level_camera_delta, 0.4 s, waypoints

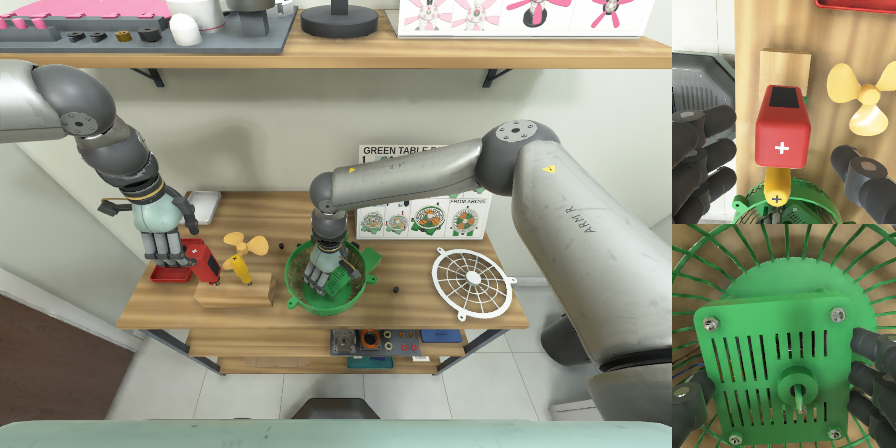R -18 640 352, -2 100 1, -67 -1 -74, 83, tips 0 -54 145, 23 47 146, 0 47 146, -23 47 146. L -315 448 318, 0 100 0, 0 0 100, 61, tips 0 40 145, 23 -39 146, 0 -39 146, -23 -39 146. Base. Head 0 50. Camera 701, 0 77 64, 100 0 0

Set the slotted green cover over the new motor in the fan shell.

R499503500500500500485t500526498i500487499m500485499r500486499 L500500500500500500501t500500500i500499500m500500500r500500500 B500500500
